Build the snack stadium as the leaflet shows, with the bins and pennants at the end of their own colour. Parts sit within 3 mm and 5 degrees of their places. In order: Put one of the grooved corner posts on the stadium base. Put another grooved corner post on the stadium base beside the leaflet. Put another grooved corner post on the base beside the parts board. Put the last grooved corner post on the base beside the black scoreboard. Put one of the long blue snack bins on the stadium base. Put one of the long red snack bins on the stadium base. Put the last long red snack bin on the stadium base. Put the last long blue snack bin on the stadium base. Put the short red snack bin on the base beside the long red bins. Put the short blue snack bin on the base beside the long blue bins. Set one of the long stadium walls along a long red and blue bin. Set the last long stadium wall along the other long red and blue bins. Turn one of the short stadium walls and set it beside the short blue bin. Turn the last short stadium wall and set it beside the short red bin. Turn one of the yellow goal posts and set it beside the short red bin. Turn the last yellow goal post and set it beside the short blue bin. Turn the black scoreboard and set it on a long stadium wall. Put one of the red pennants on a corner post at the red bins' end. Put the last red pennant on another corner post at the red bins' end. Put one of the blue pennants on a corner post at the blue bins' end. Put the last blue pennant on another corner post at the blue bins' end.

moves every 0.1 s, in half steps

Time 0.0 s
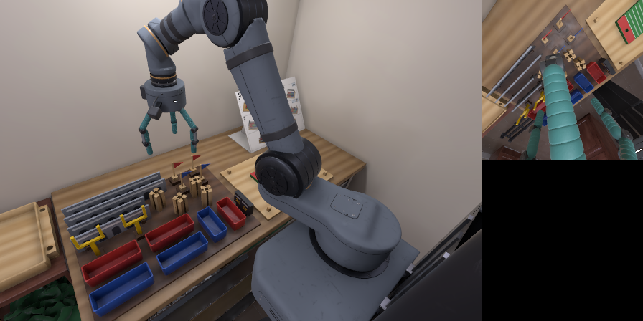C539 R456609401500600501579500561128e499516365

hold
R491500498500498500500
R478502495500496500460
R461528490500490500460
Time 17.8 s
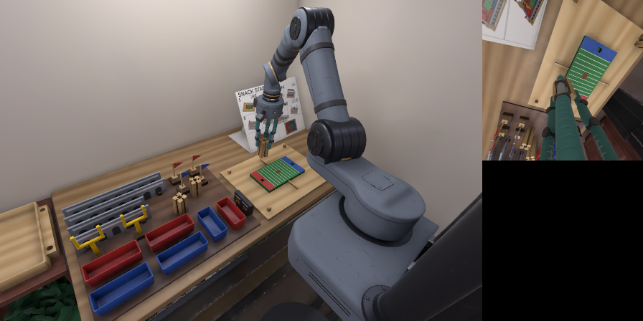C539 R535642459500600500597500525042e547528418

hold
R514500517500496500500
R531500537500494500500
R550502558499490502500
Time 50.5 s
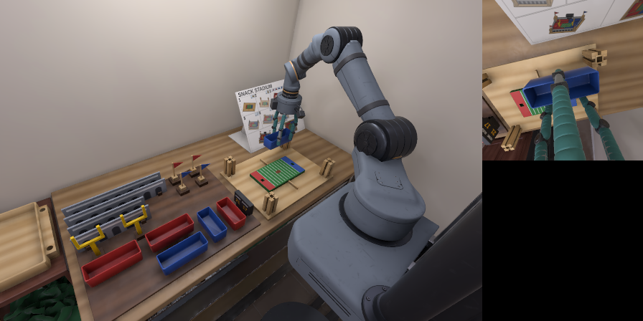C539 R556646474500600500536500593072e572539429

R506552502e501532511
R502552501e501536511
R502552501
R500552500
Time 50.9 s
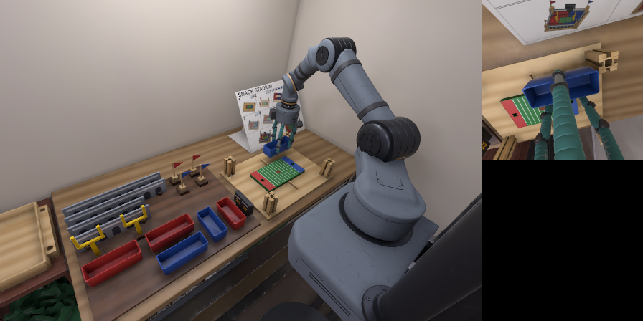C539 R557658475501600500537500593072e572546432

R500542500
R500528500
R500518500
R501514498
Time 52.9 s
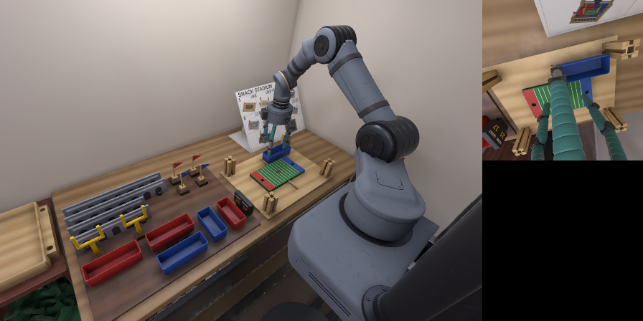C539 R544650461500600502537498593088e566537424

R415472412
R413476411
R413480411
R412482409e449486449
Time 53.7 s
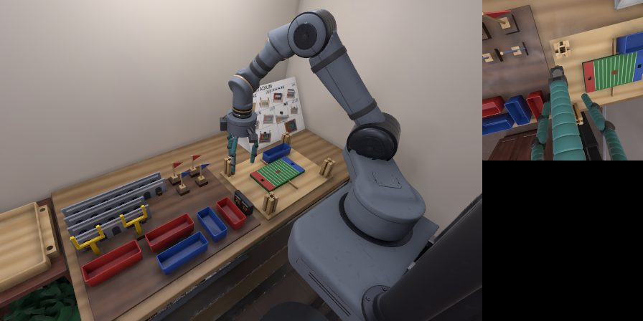C539 R505641422500600501538499593088e543527401

R413488411
R413488411
R413488411
R413490411
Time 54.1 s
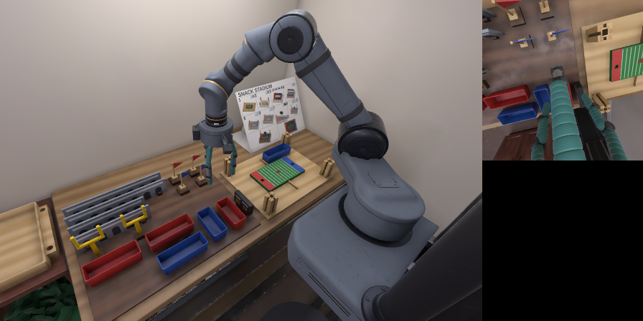C539 R486638403500600500538499593088e531527390

R413490411
R413490411500500500500
R413492411
R412494409
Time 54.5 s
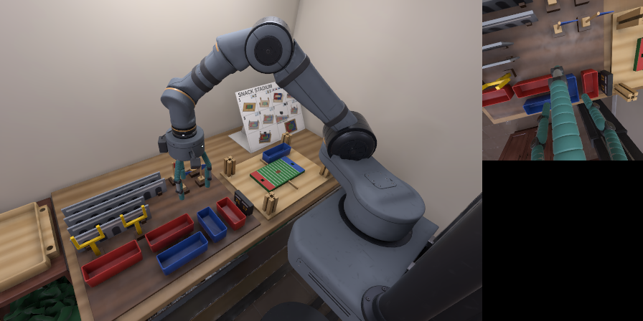C539 R467636383501600500538499593088e517530379

R413494411
R413494411
R413496411e439536445
R412500409
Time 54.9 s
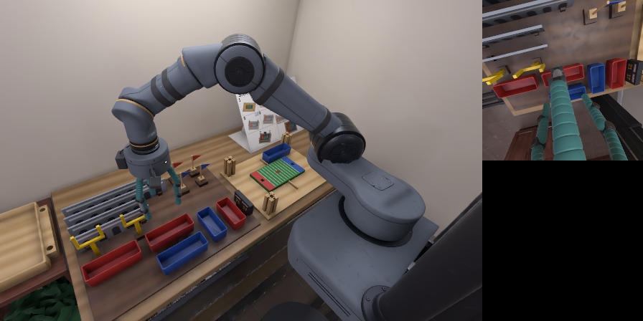C539 R448635363501600500538499592088e502536366

R413504411
R413510411
R416522413
R425534421
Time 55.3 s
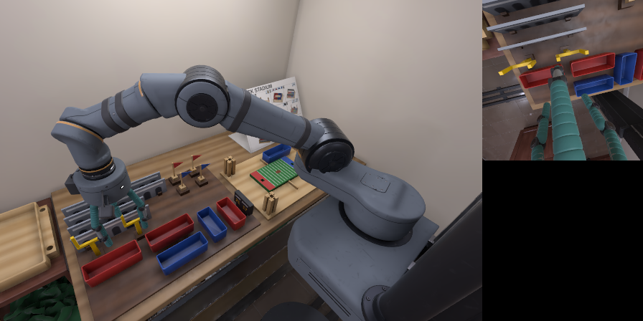C539 R430638344501600500538499592088e486547352

R452542451
R477544481
R493528499
hold
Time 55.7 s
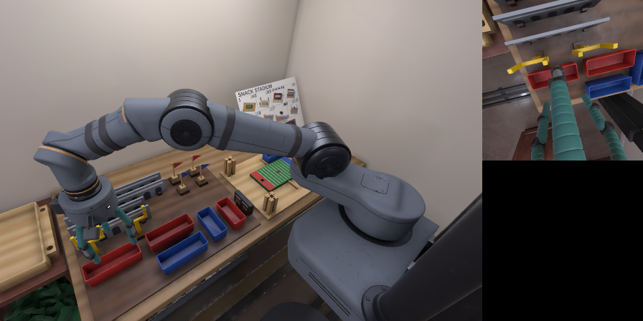C539 R425646339501600500538499593088e480556346

hold
hold
R502524501
R505550504
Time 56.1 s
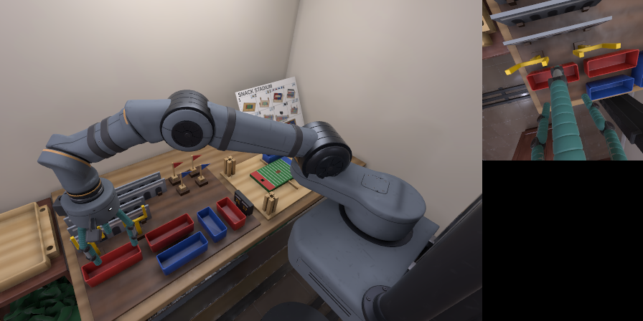C539 R425649339500600500538500593088e480556346

R505566504
R502568501
R500562497
R498552499
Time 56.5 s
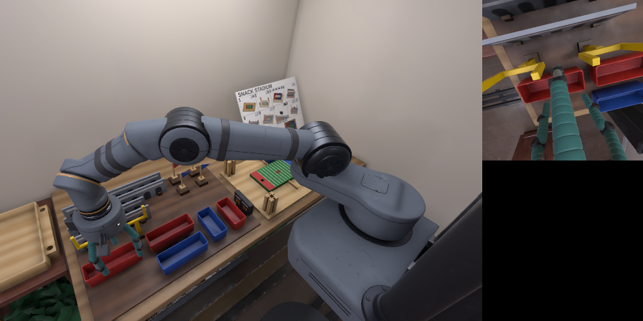C539 R425663339501600500538499593088e478565346

R500538500
R502524501
R500512500
R500504500
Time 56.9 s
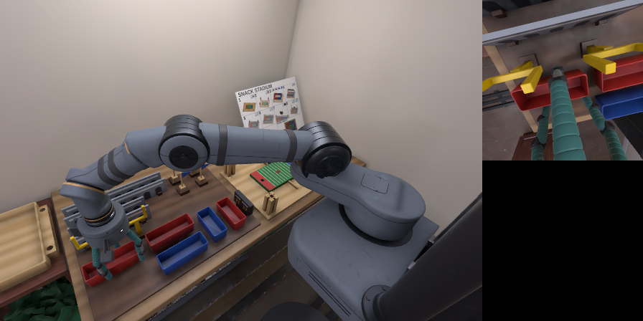C539 R425668339500600500538500593088e478569346

hold
R500498500500500500480
hold
hold
hold
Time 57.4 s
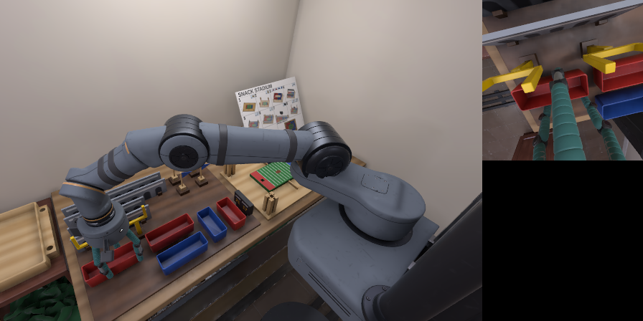C539 R425668339500600500538500593076e478569346

hold
hold
hold
hold
R500476500
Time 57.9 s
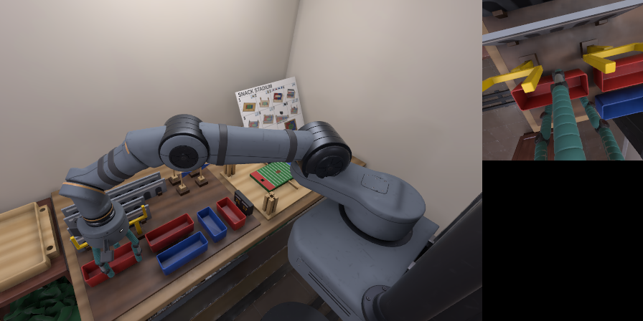C539 R426667339500600500538500593072e478569346

R500446500
R502414501
R505392504e518440507
R517388520e531428519
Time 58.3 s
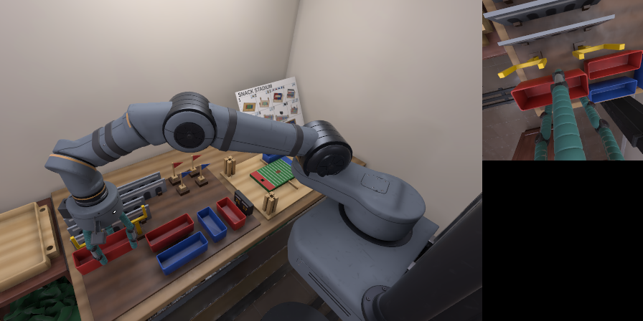C539 R426647340499600500538500593072e481557347

R535396540e541424532
R555418562498500499500e555422549
R573442578e565430560
R581464587e566444564
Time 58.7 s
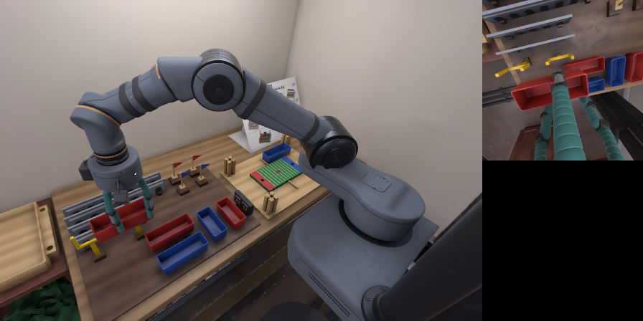C539 R437632352499600500538501593072e493541357

R583478591
R583488591
R584494592
R584498592
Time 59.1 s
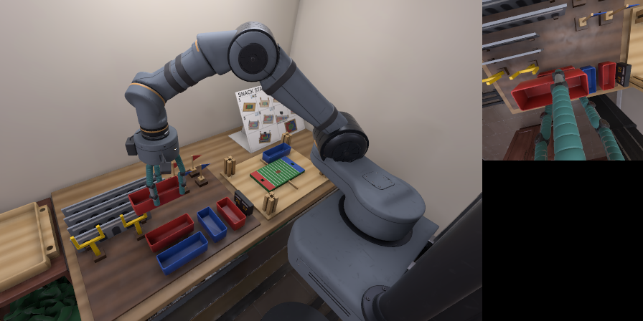C539 R457629374499600500538500593072e508531370

R584500592
R583502591
R584504590
R583506591
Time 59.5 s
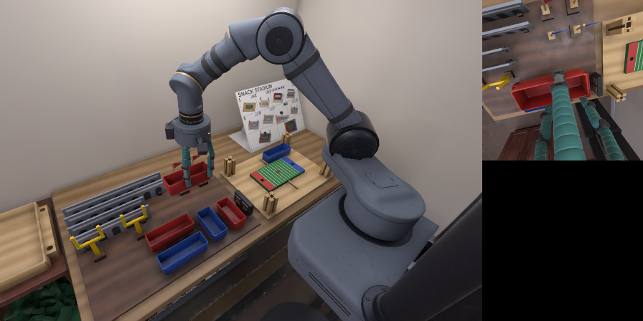C539 R475630394499600500538500593072e522526382

R583506591
R583508591
R583508591
R583510591e556504548
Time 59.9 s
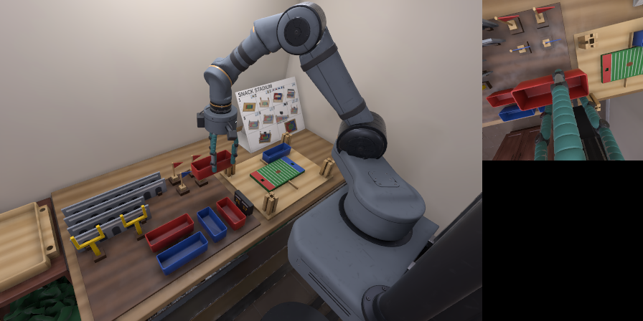C539 R494632414500600500538500593072e535524393

R581510590500498500500
R581510590
R581512593
R581516590
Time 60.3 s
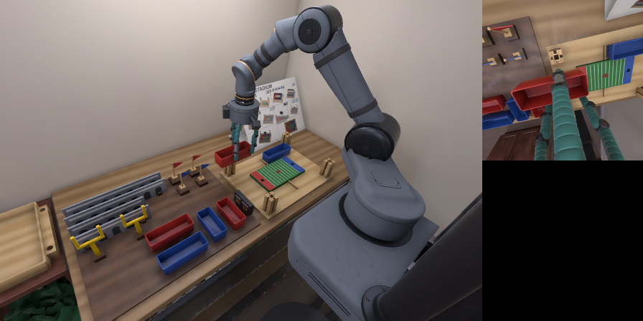C539 R512635434500600499537501593072e546525404

R580516588
R578520587
R572528579
R550536553
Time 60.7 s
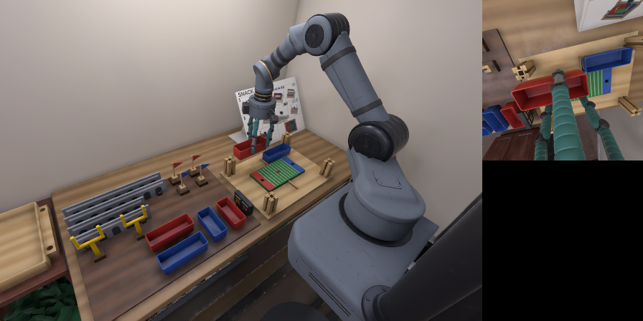C539 R528640452500600499537501593072e555530415

R522536527
R506522508
hold
hold
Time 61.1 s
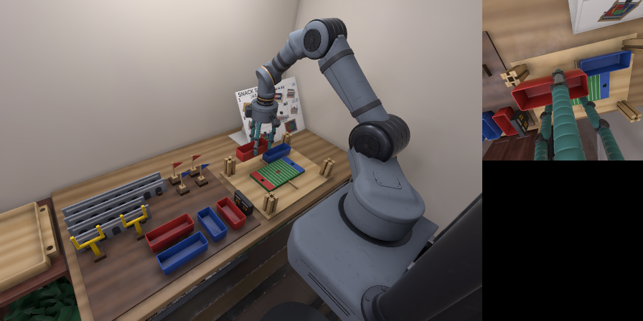C539 R530644454500600500537500593072e556533418

R500500500
R500504500
R498520499502500501500
R500538497
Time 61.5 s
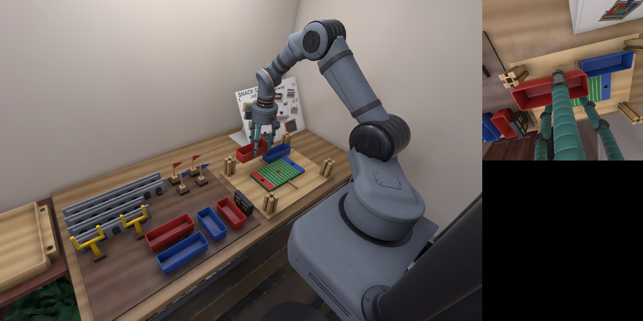C539 R530647453500600500537500593072e556534418

R501550498
R501552498
R500554500
R500552500
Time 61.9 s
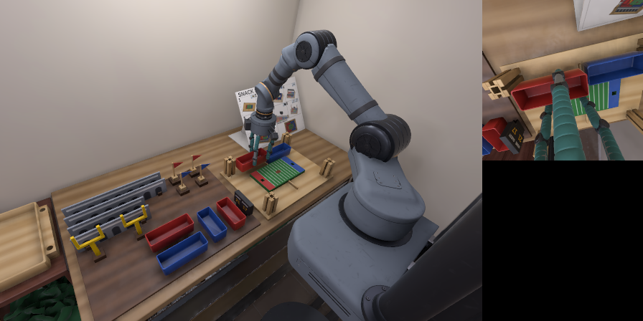C539 R530659453500600500537500593072e553540422

R500540500
R500528500
R500520500e500516503
R500516500e502514501
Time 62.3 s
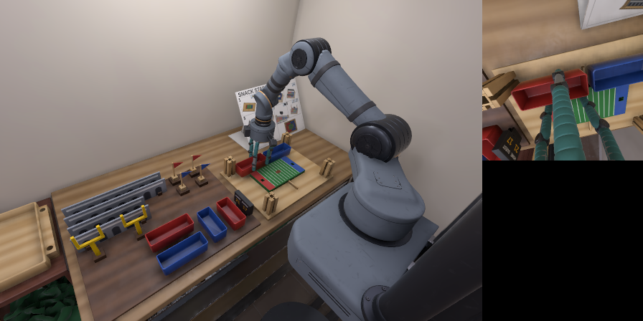C539 R530665453500600500537500593072e552546424

Re502510501
R500502500
hold
hold
R500500500500500500516
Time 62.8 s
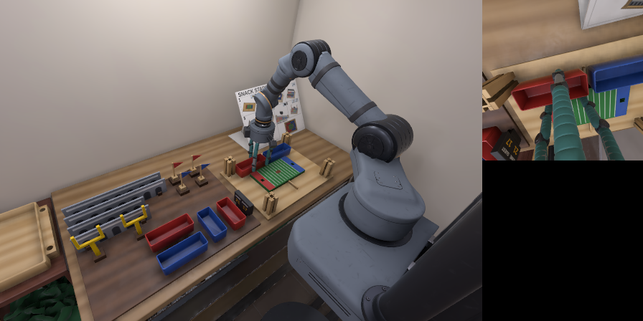C539 R530666453500600500537500593072e552547424

hold
hold
hold
hold
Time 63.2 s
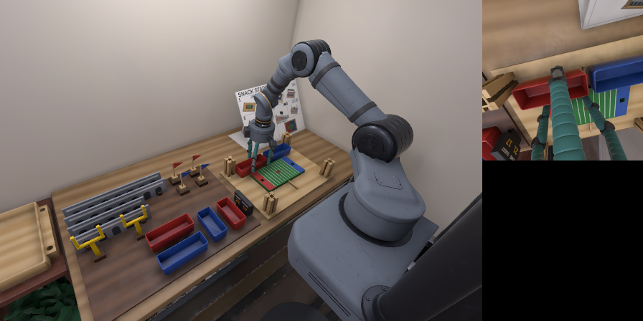C539 R530666453500600500537500593089e552547424

hold
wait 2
R498474496
R492448491
R475430468
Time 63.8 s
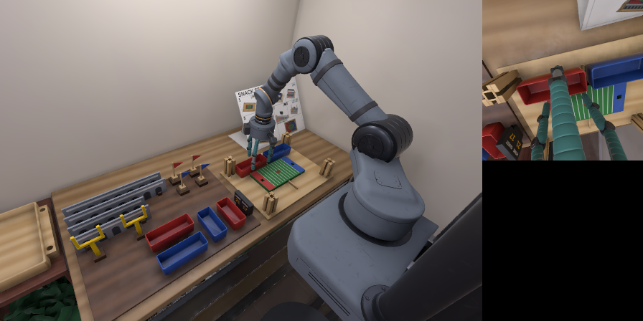C539 R529661453499600501537500593089e553542422

R456428444
R438444424
R427464412
R424478407498502499500
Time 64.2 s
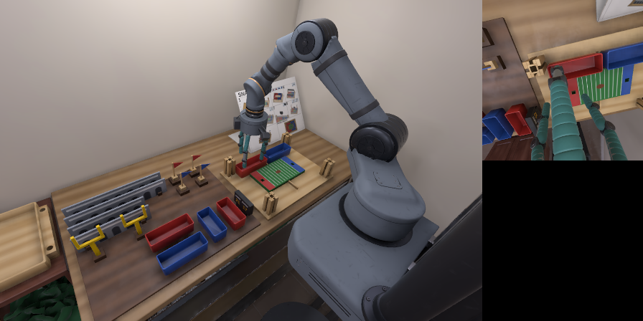C539 R517648437499600501537499593089e547532410

R423488406
R423494406
R423498406
R423500406e450506447
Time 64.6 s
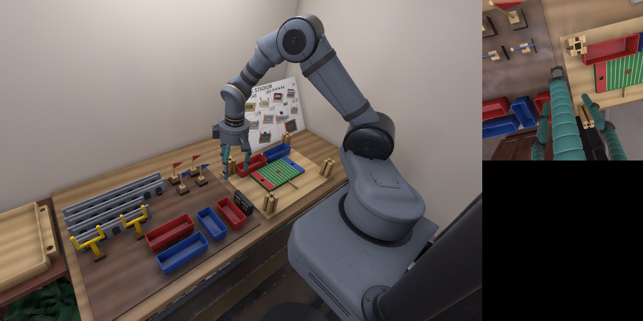C539 R500646417499600501538499593089e535530398

R424502404
R424504404500502500500
R423506406
R423508406
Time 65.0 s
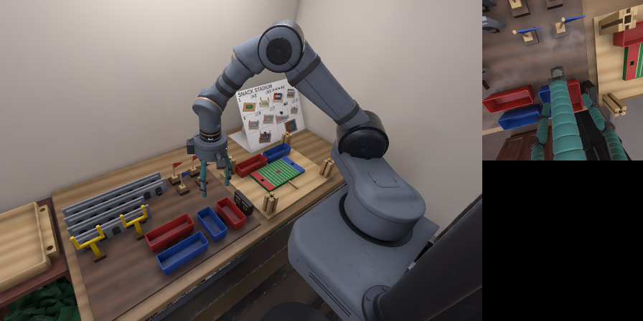C539 R483647396500600501539499592088e523532386

R423508406
R424510407497500500500
R424512407
R426520411
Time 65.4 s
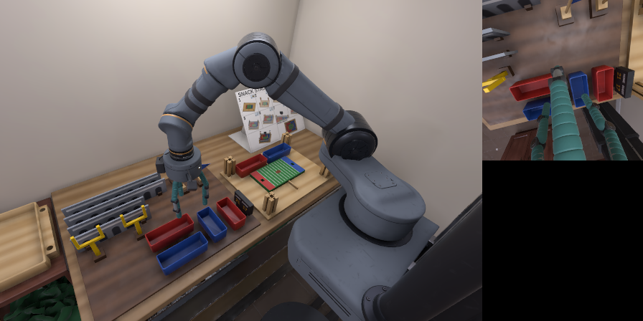C539 R466649375501600500539500592089e509537373

R434528418
R457536445
R479538475500500503500
R494524498
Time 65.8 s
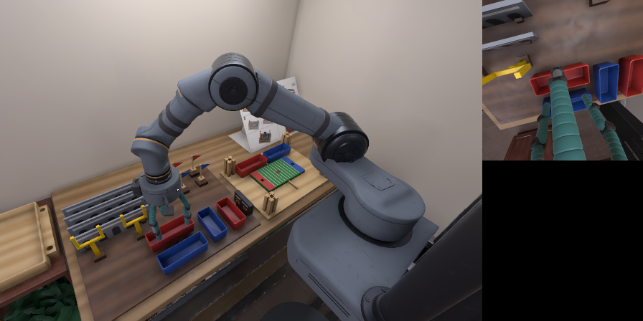C539 R455657362501600500539499592089e499545365

hold
R500500500
hold
hold
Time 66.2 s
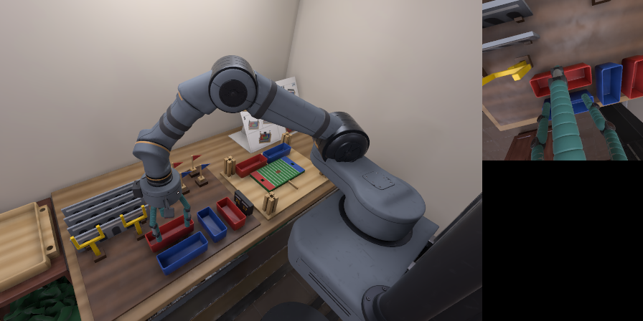C539 R455658362500600500539500592089e499545365

hold
R502518501500498500500e499520502
R503536500
R501540498500498500500
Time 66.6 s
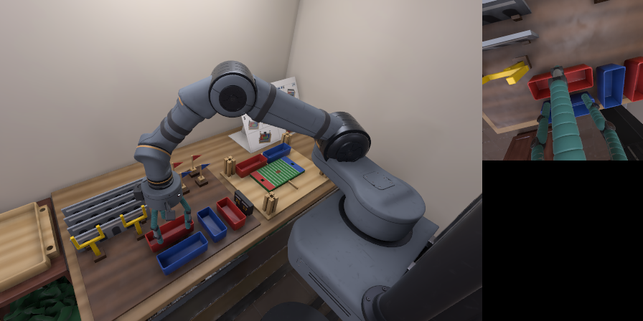C539 R456662362500600500538500592089e499549365

R498532499
R499524502
R502518501
R500510500
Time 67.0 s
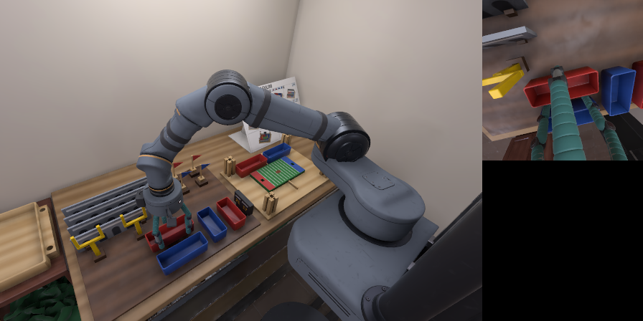C539 R456667363500600500538500593089e497553365

hold
hold
R500500500500500500480
hold
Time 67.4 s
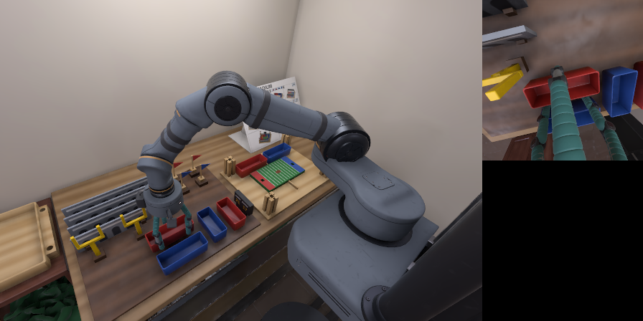C539 R456668362500600500538500593087e497553365

hold
hold
hold
hold
R500500500500500500495
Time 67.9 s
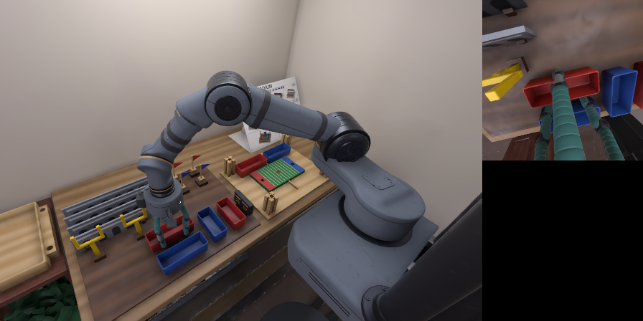C539 R456668362500600500538500593072e497553365

hold
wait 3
R500476500
R504450501
R521426510
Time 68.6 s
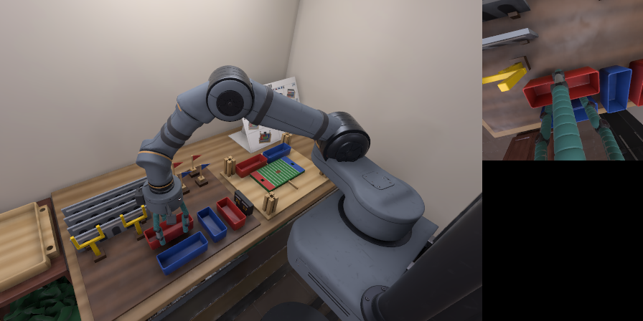C539 R456663363499600500538500593072e499549365

R542418522
R570430538
R592452549
R603468555
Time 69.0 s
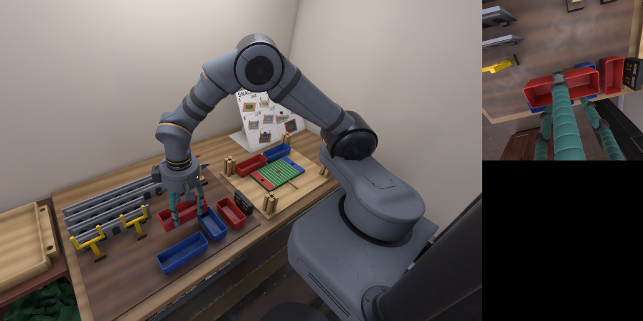C539 R470648370499600500538500593072e513534371

R605476555
R605478555
R607480556
R607482556
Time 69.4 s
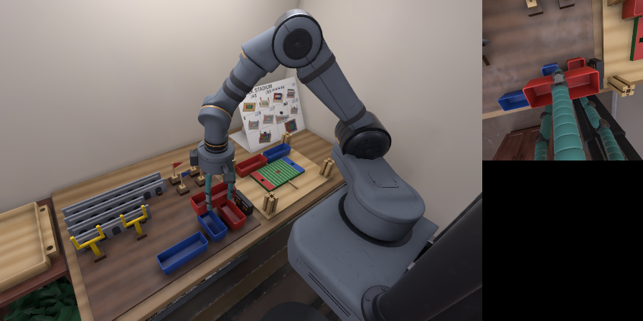C539 R493643382499600500538500593072e531525378

R605484555
R604484557
R605486555
R607488556
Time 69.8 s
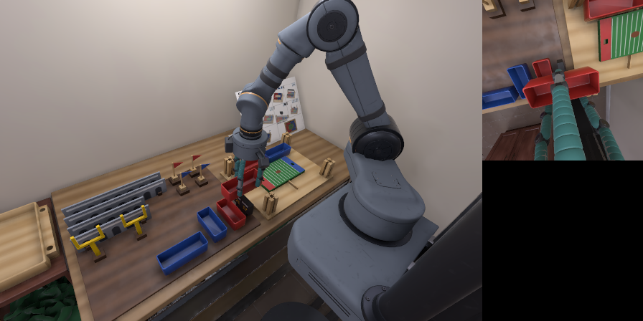C539 R516640394499600500537500593072e549518384

R607488556
R607490556e581488522
R605496555
R601504554500498500500
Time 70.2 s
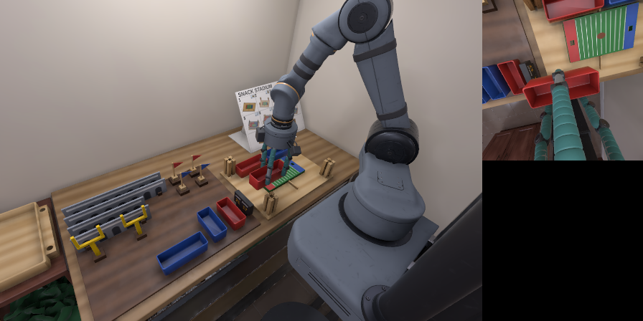C539 R539638406499600500537500593072e566515390

R591514551
R561528533
R530536515
R507524504
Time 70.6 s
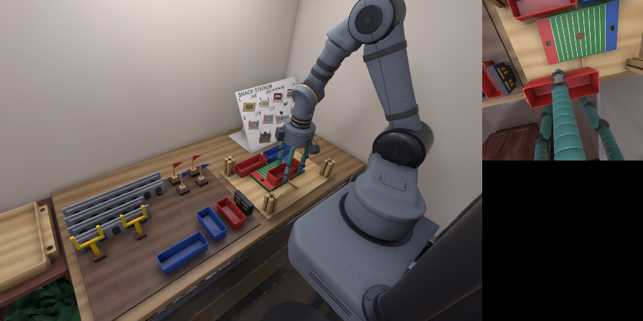C539 R554643414499600500537501593072e573517396

R500508500
hold
hold
R501520498
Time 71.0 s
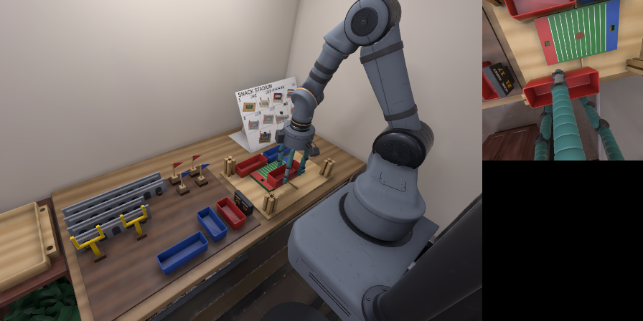C539 R554644414499600500537500593072e572518396

R500540497
R500552497
R500552500
R500554500
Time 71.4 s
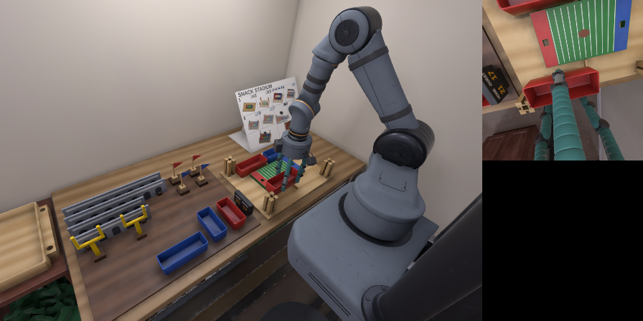C539 R554655414500600500537500593072e566525402

R500552500
R500540500
R500528500
R500520500
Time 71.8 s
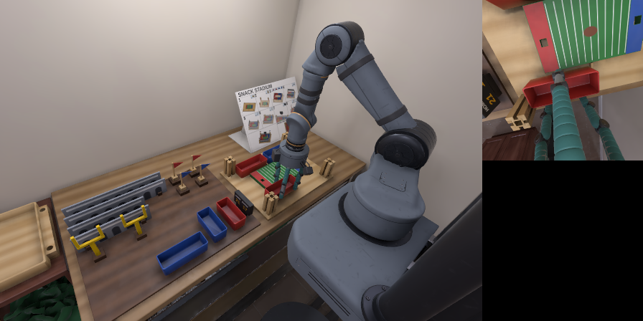C539 R553664414500600500537500593072e562533406

R500516500
R500508500
hold
hold
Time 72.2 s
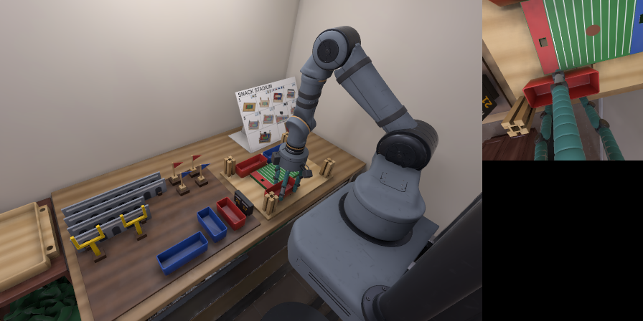C539 R554667414499600500536500593072e562535406

hold
R500500500500500500516
hold
hold
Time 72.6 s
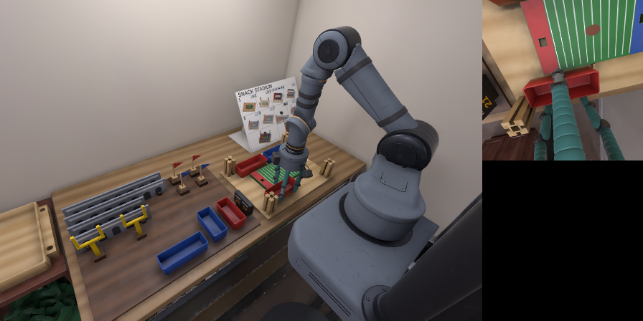C539 R554667414499600500537500593078e562535406

hold
hold
hold
hold
hold
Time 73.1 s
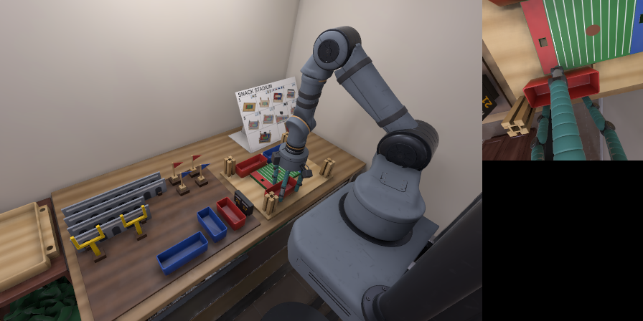C539 R554667414499600500537500593088e562535406

R499474502e520482483
R497446500
R491418489
R474404478
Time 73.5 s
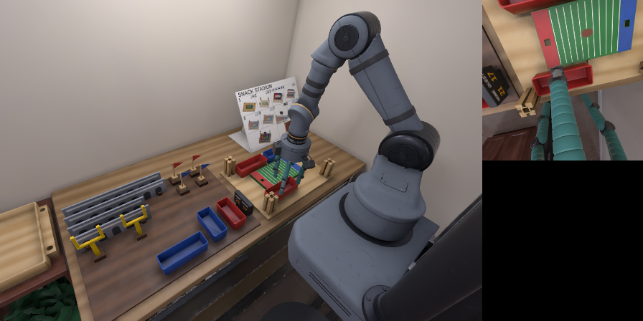C539 R552653412499600501537500593088e567526400

R448418459
R425442439
R410468427
R404486421
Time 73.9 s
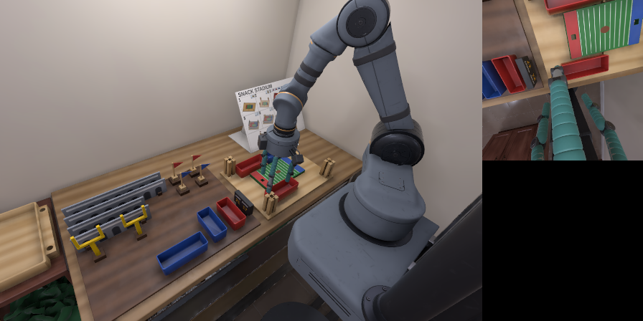C539 R536642399499600501537499593088e563517388

R404496421e438508458
R406502423e440516460
R406508423
R404510421499502502500
